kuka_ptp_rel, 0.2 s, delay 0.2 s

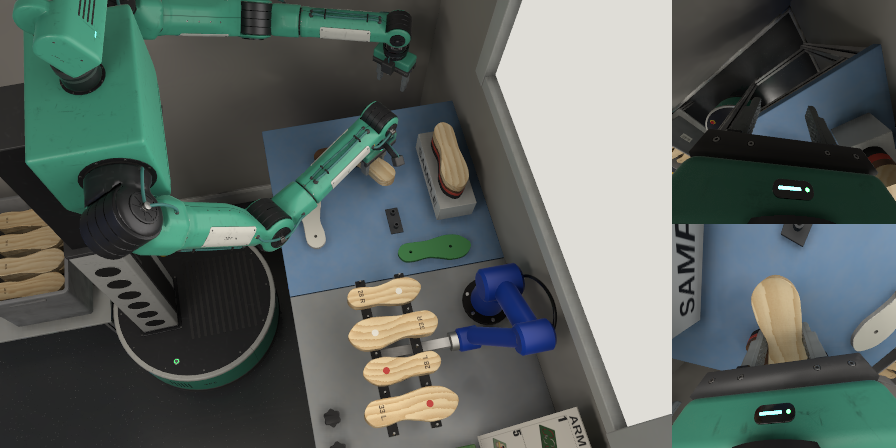R joints 36 -11 -30 64 11 -100 -89, 628 33 78, -2 1 -100, -85 -53 1, 48. L joints 53 20 -44 52 45 -89 -118, 744 275 101, 0 -1 -100, 70 -71 1, 66. Torso joints 840. Camera 345 -787 1547, 9 41 -91, 98 -22 0

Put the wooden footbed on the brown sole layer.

R: PTP_REL {A1 -0.45, A2 0.00, A3 -1.84, A4 1.33, A5 0.87, A6 -0.56, A7 16.91}
R: GRIP(38.3)
L: PTP_REL {A1 0.05, A2 0.05, A3 0.02, A4 0.13, A5 0.03, A6 -0.15, A7 0.04}
SET_torso({t1 -1.3})
